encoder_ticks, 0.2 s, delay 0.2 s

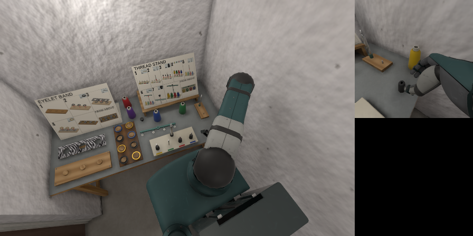R joints 50 85 124 -79 49, 322 -261 71, 57 2 -82, 4 -100 0, 34, tips 15 22 124, 21 72 125, 4 72 125. Torso joints 865. Base. Camera 1 143 1021, 46 -23 -86, -44 -90 0
2621,3018,3464,1150,2610,34,15,22,124,21,72,125,4,72,125,865,0,0,2048

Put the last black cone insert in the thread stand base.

2598,3056,3405,1171,2612,35,15,22,125,21,72,125,4,71,125,865,0,0,2048
